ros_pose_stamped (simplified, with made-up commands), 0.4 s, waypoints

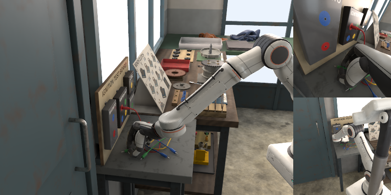R 774 -162 0, 45 -10 -89, 6 -99 14, 0, tips 26 51 153, 26 77 155, 10 61 95, -14 57 85, -30 58 76. Base. Camera 867 906 724, -14 -90 -41, -99 16 -1
pose: {position: {x: 0.7736, y: -0.1623, z: -0.0003}, orientation: {x: 0.971, y: 0.047, z: 0.227, w: 0.062}}
gripper: {position: 0.0000}
thumb: {thumb_x: 0.0256, thumb_y: 0.0506, thumb_z: 0.1534}
index: {index_x: 0.0263, index_y: 0.0772, index_z: 0.1555}
middle: {middle_x: 0.0096, middle_y: 0.0614, middle_z: 0.0949}
ring: {ring_x: -0.0140, ring_y: 0.0574, ring_z: 0.0849}
little: {little_x: -0.0301, little_y: 0.0576, little_z: 0.0765}
base: {forward: 0.0000, left: 0.0000, turn_left: 0.000}

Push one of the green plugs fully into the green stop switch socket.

pose: {position: {x: 0.7733, y: -0.1623, z: 0.0008}, orientation: {x: 0.974, y: 0.036, z: 0.224, w: 0.011}}
thumb: {thumb_x: 0.0256, thumb_y: 0.0567, thumb_z: 0.1524}
index: {index_x: 0.0273, index_y: 0.0722, index_z: 0.1545}
middle: {middle_x: 0.0096, middle_y: 0.0633, middle_z: 0.0902}
ring: {ring_x: -0.0141, ring_y: 0.0597, ring_z: 0.0805}
little: {little_x: -0.0305, little_y: 0.0593, little_z: 0.0725}
